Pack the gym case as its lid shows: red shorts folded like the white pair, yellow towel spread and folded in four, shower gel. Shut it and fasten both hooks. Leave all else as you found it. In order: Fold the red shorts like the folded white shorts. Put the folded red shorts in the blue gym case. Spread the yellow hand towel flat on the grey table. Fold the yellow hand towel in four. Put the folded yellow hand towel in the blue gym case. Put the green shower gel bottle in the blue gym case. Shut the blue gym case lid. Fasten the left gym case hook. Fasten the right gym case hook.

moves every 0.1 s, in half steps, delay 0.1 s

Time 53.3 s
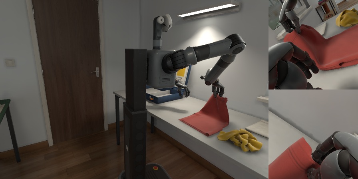C515 R669597561503600502590496544002t516542621i525560625m506561625r487554621e636497475 L613610597514596475422526556030t517476624i526430625m506430625r485430621e523519655

B461500500
R486490495i498479491 B451500500
B445500500
B444500500
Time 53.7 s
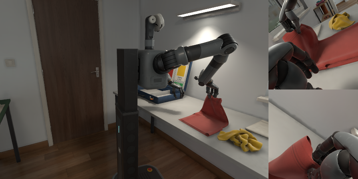C515 R652596555503600502590496544002t516542621i525560625m506561625r487554621e623497470 L597610591515596475422527556030t517476624i526430625m506430625r485430621e510519650

B447500500
B456500500
B468500500
B483500500
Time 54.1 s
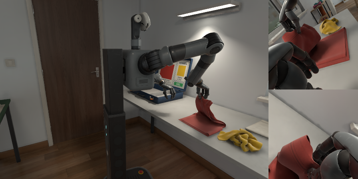C515 R631596547504600502590495544002t516542621i525560625m506561625r487554621e599497461 L575609583515596476422527556030t517476624i526430625m506430625r485430621e486519641

hold
hold
hold
hold
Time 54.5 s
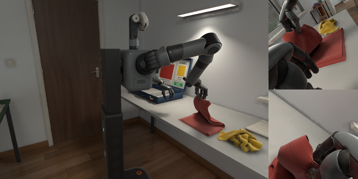C515 R631597547503600502590496544002t516542621i525560625m506561625r487554621e598497460 L575610583515596475422526556030t517476624i526430625m506430625r485430621e485519640

hold
hold
hold
hold
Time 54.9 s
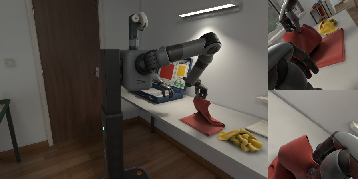C515 R630596546504600502590496544002t516542621i525560625m506561625r487554621e598497460 L574610583515596475422527556030t517476624i526430625m506430625r485430621e485519640

hold
hold
hold
hold
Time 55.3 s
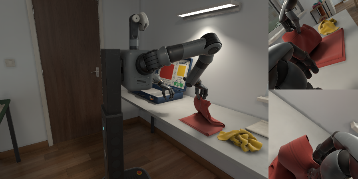C515 R630596547504600502590496544002t516542621i525560625m506561625r487554621e598497460 L574610583515596475422527556030t517476624i526430625m506430625r485430621e485519640

hold
hold
hold
R483502491505500492500
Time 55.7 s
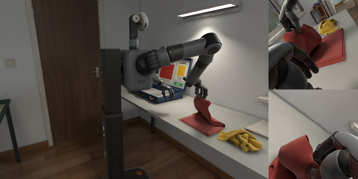C515 R630596547504600502590496544002t516542621i525560625m506561625r487554621e598497460 L575610583515596475422527556030t517476624i526430625m506430625r485430621e485519640

R467506481509500483500
R462508477514500479500
R464508477514500481500
R464510479512500481500e502530478
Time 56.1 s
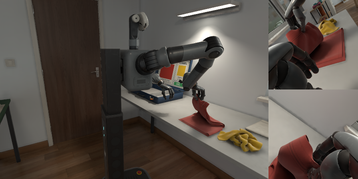C515 R624597543516598509588482543002t516542621i525560625m506561625r487554621e599502455 L574610583515596475422527556030t517476624i526430625m506430625r485430621e485519640

R462512479512500481500e501534482
R461518481514500481500e504548476
R464526479512500481500e504564474
R464532477512500481500e502574474
